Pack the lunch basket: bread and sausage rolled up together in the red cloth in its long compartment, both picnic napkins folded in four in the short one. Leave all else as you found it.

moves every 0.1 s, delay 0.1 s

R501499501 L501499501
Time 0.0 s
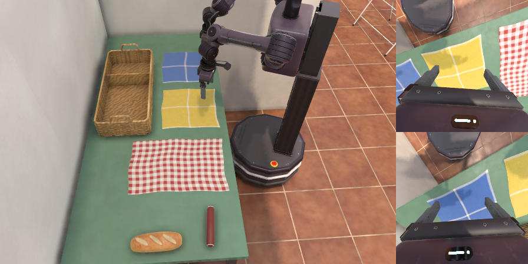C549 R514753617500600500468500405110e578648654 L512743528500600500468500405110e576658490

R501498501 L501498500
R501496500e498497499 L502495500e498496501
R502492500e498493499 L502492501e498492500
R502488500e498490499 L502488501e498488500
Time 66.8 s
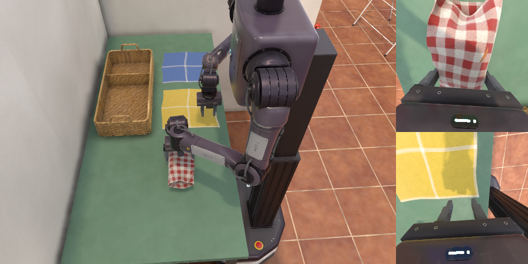C549 R513766512500600500600500508044e566666565 L483763443500600500400500493098e550698390

R502505529501495500500 L510473464500495500500
R502505528501495500500 L511475461500495500500
R501505528500495500500 L511475461500494500500
R501505529500495500500 L511475462500494500500
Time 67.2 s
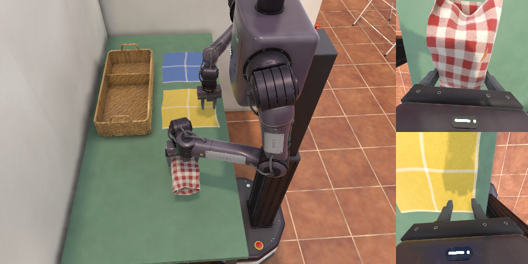C549 R514768527500600500599500516044e563659571 L488750424500600501401500483098e566696399

R501504527500495500500 L510477465500495500500
R502503517 L507486477499496500500
R501500505
L501499498500500500500
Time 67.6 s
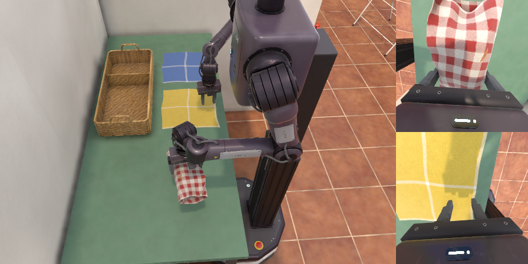C549 R514770533500600500598500519044e561654574 L491745417500600500402500479098e573693406

hold
hold
hold
hold
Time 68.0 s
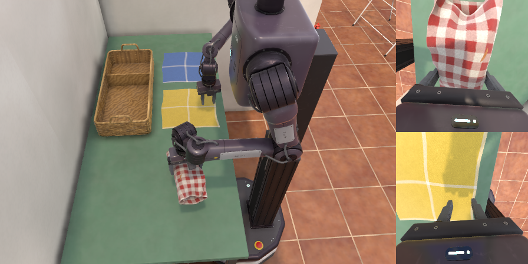C549 R514769533500600500598500519044e561654574 L491745417500600500402500479098e573693407

L501499500
R502500499 L500500500
L500500500
L501499500
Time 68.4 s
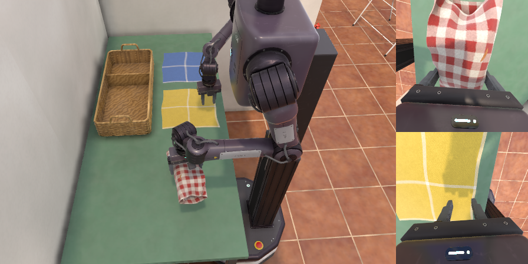C549 R514770533500600500598500519044e562654574 L490745417500600500402500479098e573693406

hold
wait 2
B500497500
B501492498
B502485497
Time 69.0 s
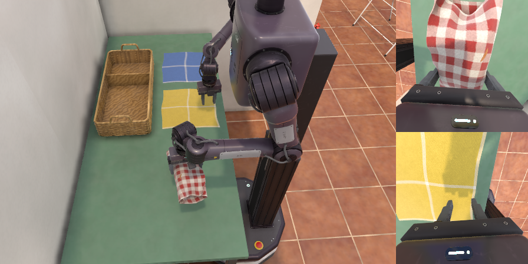C549 R514769534500600500598500519044e562654575 L490745418500600500402500479098e572693408

B503478496
B503471495
B504464493
B505459492
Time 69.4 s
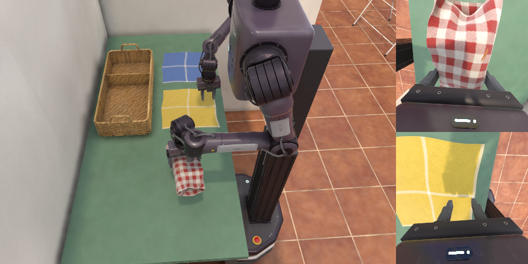C549 R513769547500600500598500517044e561654587 L487745431500600500402500481098e570693420

B505455491
B506451491
B506447490
B506445490
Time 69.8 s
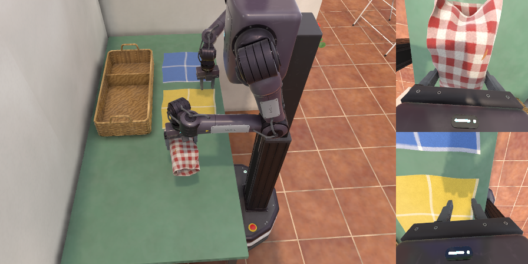C549 R512769566500600500599500515044e562654609 L484745452500600500401500483098e565693441

B506442489
B507441489
B507440488
B507441489
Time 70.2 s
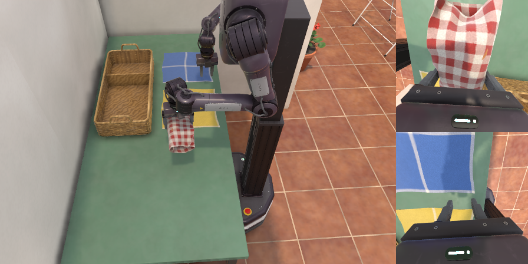C549 R512770594500600500599500512044e563654634 L480745480500600500401500487098e560693466

B506442489
B506444489
B506447490
B506451491
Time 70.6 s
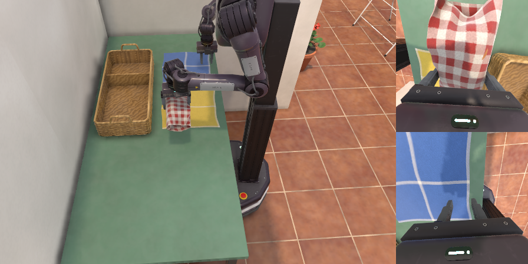C549 R513770624500600500600500508044e565654659 L476745511500600500400500490098e557693491

B505454491
B505459492
B504465493
B503471495
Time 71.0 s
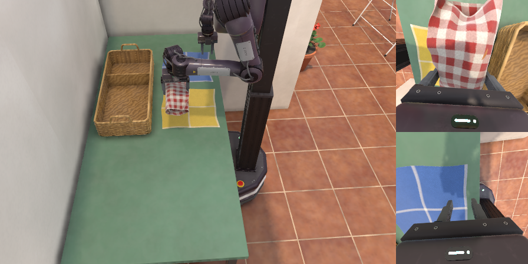C549 R514770641500600500600500506044e567654677 L475745530500600500400500493098e555693510

B503477496
B502483497
B501490498
hold
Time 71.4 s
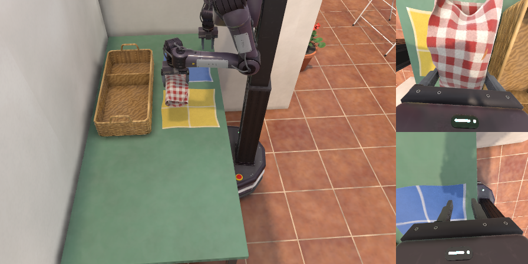C549 R514770651500600500600500505044e568654685 L474745540500600500400500494098e554693517

hold
hold
hold
hold
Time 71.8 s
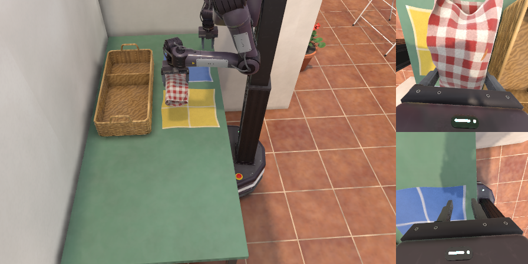C549 R514769651500600500600500505044e568654685 L474745540500600500400500494098e554693517

hold
hold
hold
hold
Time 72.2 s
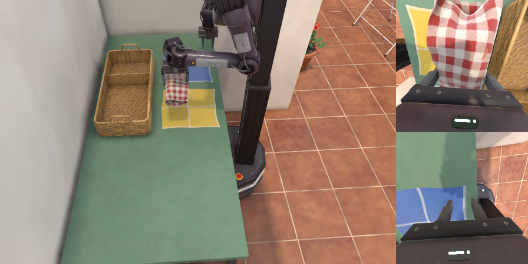C549 R514770651500600500600500505044e568654685 L474745540500600500400500494098e554693517

L480499497500500502500
L459499497500500503500
L450499497500500503500
L450499497500499504500
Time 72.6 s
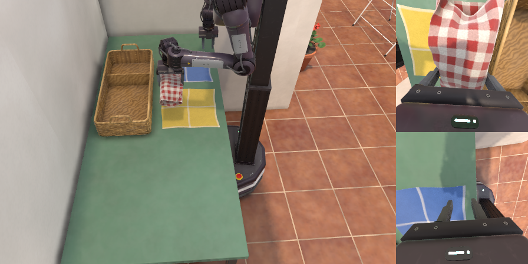C549 R515769651500600500600500505044e568654685 L460746539497600500400497494098e542696519

L451499497500499505500
L452498497500500505500
L452498496500500504500
L452500496500500504500
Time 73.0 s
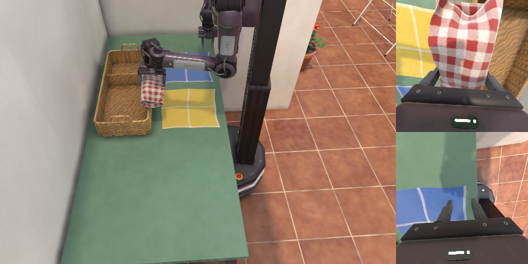C549 R514769651500600500600500505044e568654685 L438746538491600500401491493098e523697515

L453504497500500504500
L454509497500500503500
L459519497
L467529497
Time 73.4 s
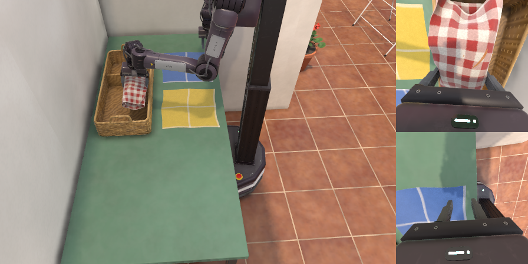C549 R514770651500600500600500505044e568654685 L417751537487599499401487494098e504694507

L481538497500500498500
L492543498501500495500
L499543500501500494500
L502539500501500495500
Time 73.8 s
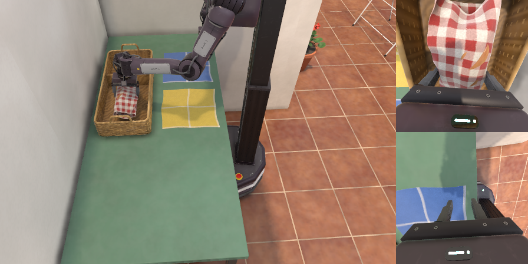C549 R514769651500600500600500505044e568654685 L411767536492600500401492493098e492688505

L502530500500500497500
L502521500500500499512
L502511500
L502504499
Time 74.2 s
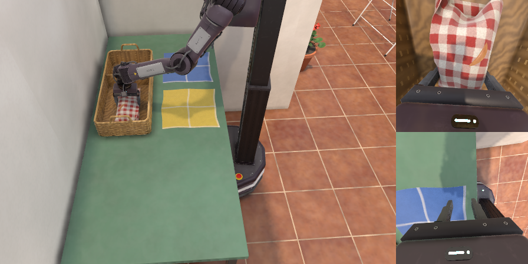C549 R514770651500600500600500505044e568654685 L411779537496600500400496493097e488685508

hold
L501500499
hold
hold
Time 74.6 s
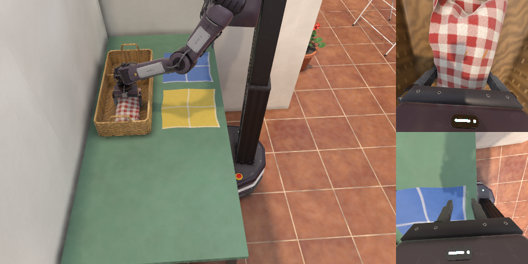C549 R514770651500600500600500505044e568654685 L411780537496600500400496493110e487685508

hold
hold
hold
L501477499
L501454500
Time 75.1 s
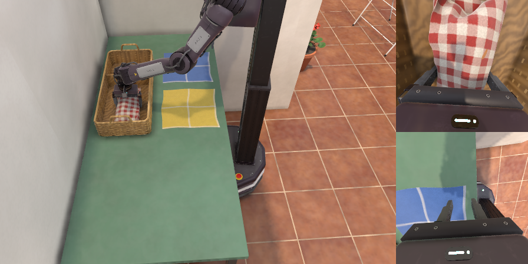C549 R514770651500600500600500505044e568654685 L411773537496600500400496493110e489686507

L501445499
L505448501500500500493
L517457506
L531468512500500499500
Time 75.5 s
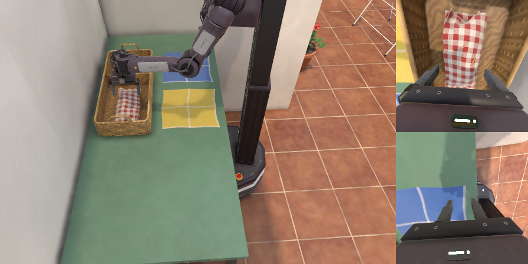C549 R514770651500600500600500505044e568654685 L414755538496600500400496493110e497691510

L543483517500500498500
L549494519500500498493
L551499520
L550500521500500498493
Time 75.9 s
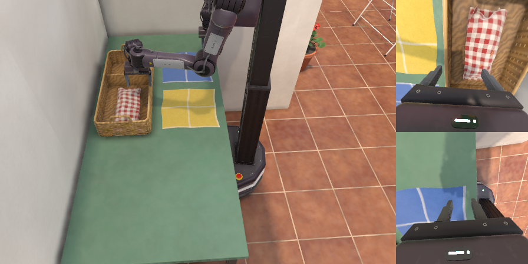C549 R515770651500600500600500505044e568654685 L434750547497600500400497493096e514696517

L549501521
L548502521500499498493
L548504522
L548506523500500499493
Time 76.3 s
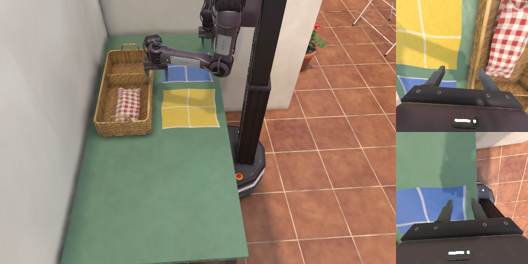C549 R514770651500600500600500505044e568654685 L455751557499600500400499492082e529698517

L547509524
R501500499500499500500 L546511525500500499493
R500500500 L545512525
R500500500 L543513526501500500493
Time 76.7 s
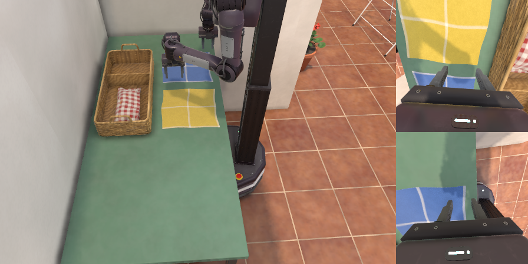C549 R514770651500600500600500505044e567654685 L475756568500600499400500493068e535697508

L543514526
R501500499 L544514526501500500493
R501500500500499500500 L545513526
L544513525500500500494
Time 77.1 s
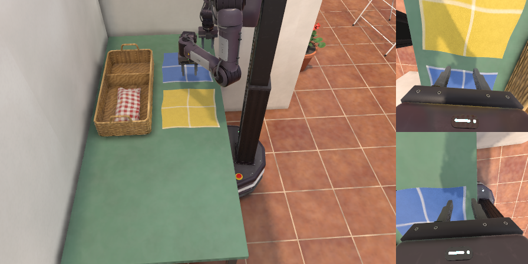C549 R514770652500600500600500506044e567654685 L497763582500600500400500492048e530697502

L544513525
R501500500 L544514525501501499496
R501500500500499500500 L544514526
L541512524
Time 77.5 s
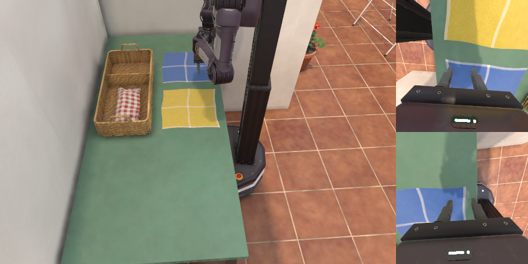C549 R514770652500600500600500507044e567654685 L513769592500600500400500493044e524697506

L526507514500500500500
hold
L501499500
hold
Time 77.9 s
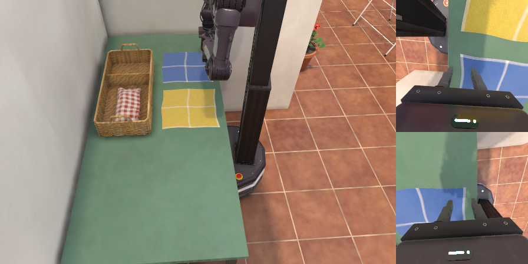C549 R515770652500600500600500507044e567654685 L520770596500600500400500493044e523698509

hold
hold
R501500500
R500500500
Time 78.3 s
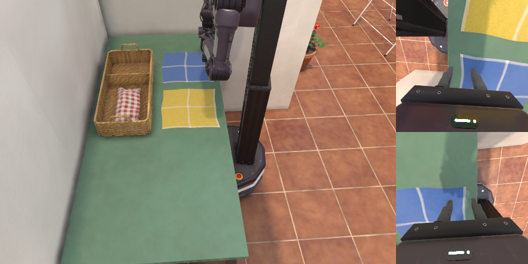C549 R514770652500600500600500507044e567654685 L519770596500600500400500493044e523698509

hold
hold
R501499499
hold
R500506500 L499507498
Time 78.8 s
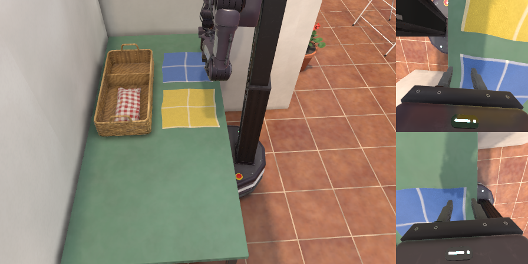C549 R514771652500600500600500507044e567654685 L519771596500600500400500493044e523698509

R500519500501501501500 L495520496500501500500
R500524500 L494525495
R500520500500501500500 L496520496500501500500
R500515499 L499515498
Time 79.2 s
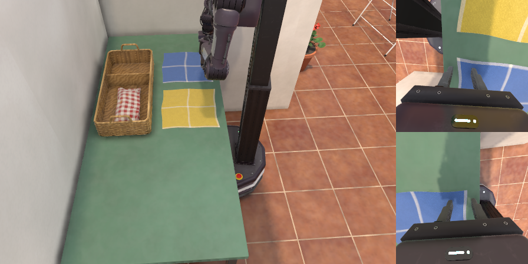C549 R514780652500600500600500506044e567661681 L517780595500600500400500495044e520697510

R500512499 L500512498
R501507499 L500508498
R501503499
hold
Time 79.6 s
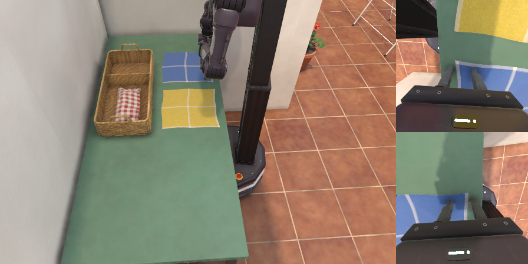C549 R514782652499600500600501506044e567663680 L517782595500600500400500495044e518697511

R502502500500500499460 L501504498500500500460
R502502500500500499460 L501504498500500500460
R501502500500500499460 L501504498500500499460
R502502500500500499460 L501504498500500499460
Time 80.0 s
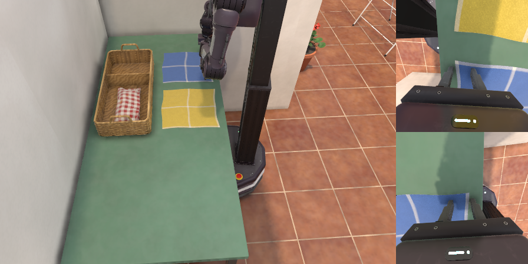C549 R513782652499600500600501506026e567663680 L517782595499600500400499495027e518697511

L503504498500500499490
L504504498500500499494
L502504497500500499495
hold
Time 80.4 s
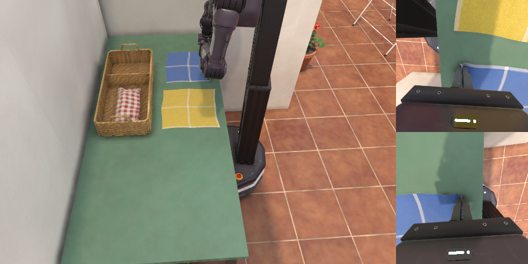C549 R514782652499600500600501506002e567663680 L517782595499600500400499495002e518697511

hold
R502503499
hold
hold
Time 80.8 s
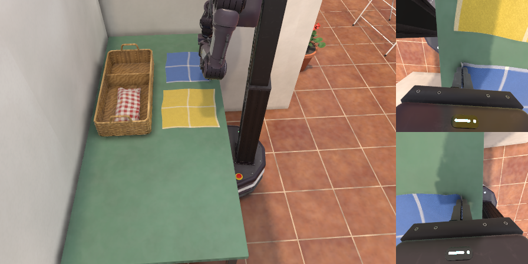C549 R514782652500600500600500506002e567663680 L517782595499600500400499495002e518697511

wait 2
R496487499 L497488497
R490471499 L490472497
R479462499 L479463498
R471463498 L471463497
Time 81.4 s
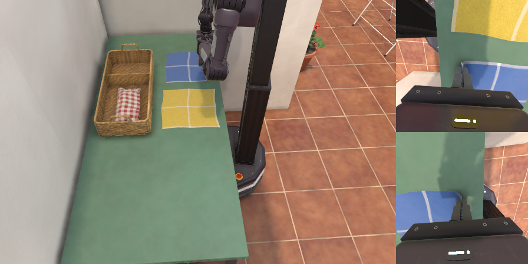C549 R509772652500600500600500506002e565659683 L512772595500600501400500495002e521698508

R464468499 L464468497
R459475499 L459476498
R455488499 L455489498
R453501498 L454502497
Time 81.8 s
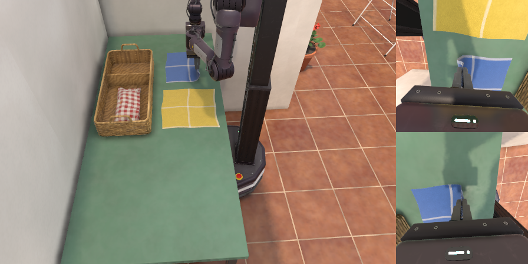C549 R488762652500600500600500506002e556667681 L492762594500600500400500495002e525698513

R453511497 L454512497
R456518497 L456519497
R464522497 L464523497
R473524498 L473524497
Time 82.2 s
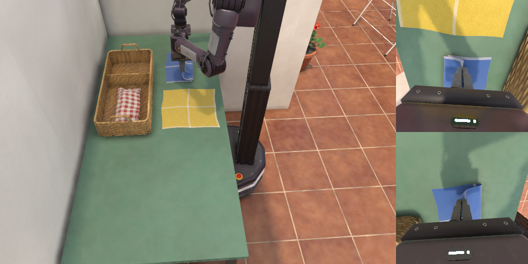C549 R472769651501600500600499506002e541678673 L475770593501600500400501495002e514696517

R480526498 L479527497
R483525499500500501534 L483526498500500501534
R490515499 L490516498
hold
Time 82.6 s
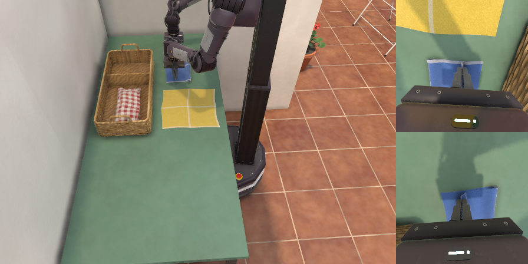C549 R464779650500600499600500506002e533682668 L467779592500600500400500495002e507694520

R501499500
hold
hold
hold
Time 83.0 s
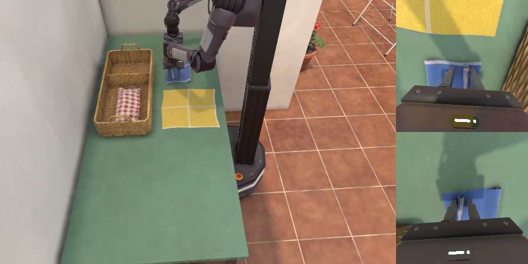C549 R464779650500600500600500506036e534682669 L468780592500600500400500495036e507694519

hold
hold
hold
R501482499 L501483497
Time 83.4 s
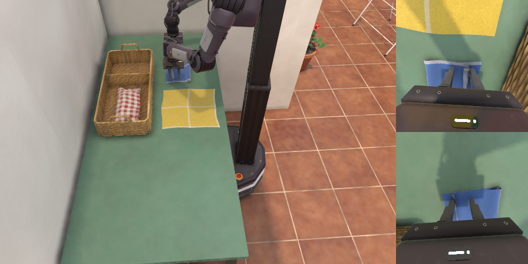C549 R464779650500600500600500506036e534682669 L468780592500600500400500495036e506694519

R501468500500498500500e504497504 L503469492
R502475500501489500500 L513475478
R504490499500480500500 L523489464
R502496499500477500500 L528497457
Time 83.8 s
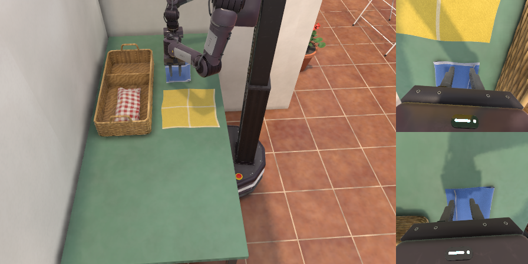C549 R465770651500600500597500526036e535680671 L474770582500600500400500495036e516697511

R502497499500477500503 L529500457500500500503
R503497500500477500500 L529501458
R503497501500478500500 L529500458
R503498501500478500500 L530500458
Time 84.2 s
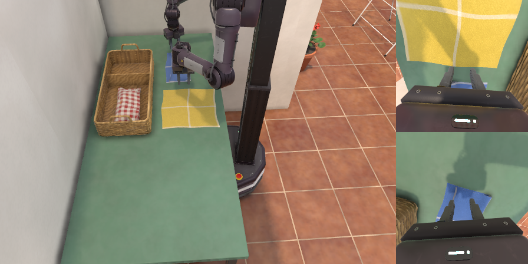C549 R465769651500600500584500554036e533677675 L485770566499600500400499495039e527696493

R504499500500478500504 L529501459
R504498500500478500500 L529501458
R504498500500478500500 L529500458
R504499500500477500500 L529500459500500499503
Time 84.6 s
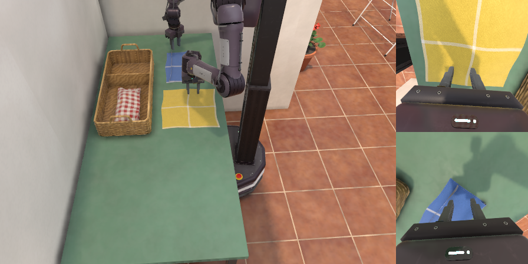C549 R467769652500600500558500581040e533674678 L499770546500600500400500495039e533688473

R504499501500477500500 L529501459
R504498500500478501503 L529501458
R504498500500478501500 L529500458500500500504
R505499500500478500500 L529500459
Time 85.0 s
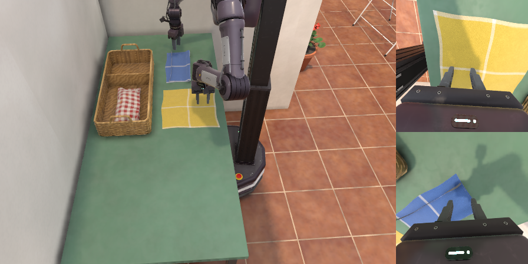C549 R468769652500600500527500596043e532671680 L512770528500600500400500495043e533673455

R504499501500478500500 L529501459
R504499501500478500500 L529501459
R504499501500479500500 L527500462
R503499501500487500500 L517500476
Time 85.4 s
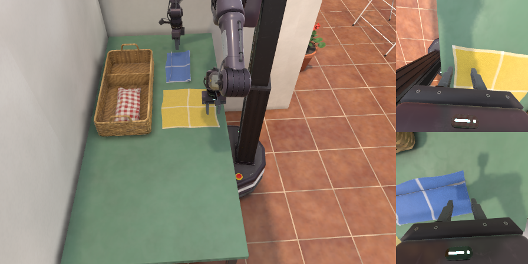C549 R470768652500600500498500600043e531668682 L522770512500600500400500495043e532657444

L506500492
hold
R500500500
hold
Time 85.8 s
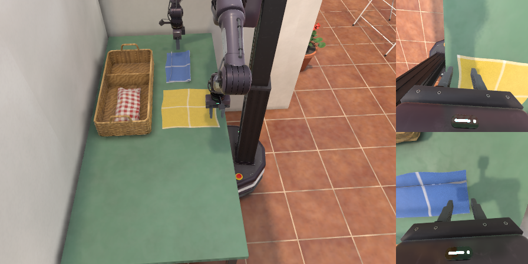C549 R470768652500600500495500600043e531668683 L524770510500600500400500495043e532655443

hold
hold
L502500501
hold
hold
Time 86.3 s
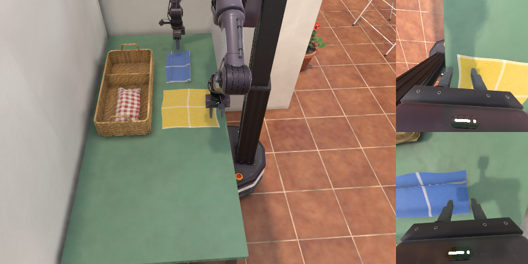C549 R470768652500600500495500600043e531668683 L524771511500600500400500495043e532656443

hold
R503514501499499500500
R504528502498499500500
R504528501498500500500e501512490
R503521501
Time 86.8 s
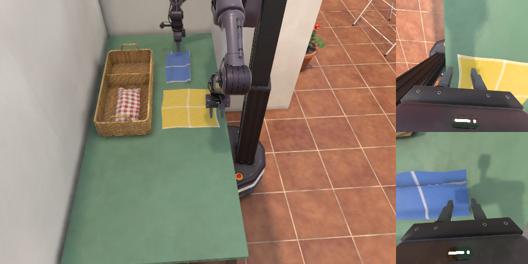C549 R471777653500600498494502600043e531671680 L524770511500600500400500495043e532656443

R502515501499500500500
R501511499499500500486
R500506496500500501500
R501503493500500501472
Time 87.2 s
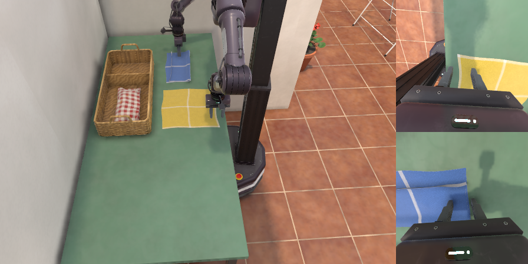C549 R471782653500600497495503600043e531673678 L524770511500600500400500495043e532656444

R501502491
R501503493500500500490
R502503494501500500492
R502503492500500500493
